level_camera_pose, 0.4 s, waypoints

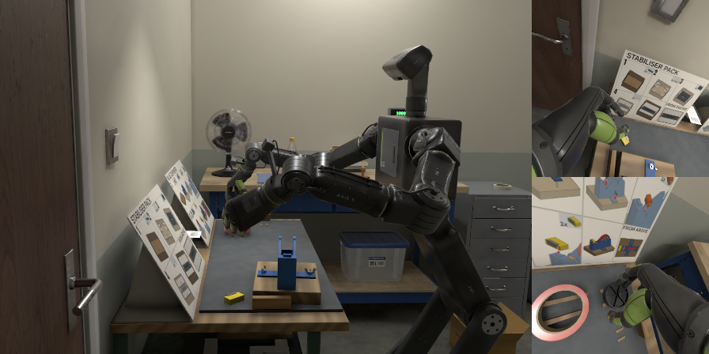R -106 446 1970, 15 98 -15, -77 21 61, 54, tips 15 12 124, 24 81 125, 6 82 125, -10 40 66, -21 39 60. L -64 302 1142, -17 61 77, 90 -23 37, 8, tips 15 -30 124, 15 -63 125, 7 -44 74, -10 -40 66, -21 -39 59. Base. Camera 556, 0 17 99, 100 -2 0
R473612743515598485423521561054t500500500i500500500m500500500r500500500l500500500 L484575535483561577590477537008t500500500i500500500m500500500r500500500l500500500 B500500500

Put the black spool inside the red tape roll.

R470618754516597481433525570054m500499500 Ll500500499
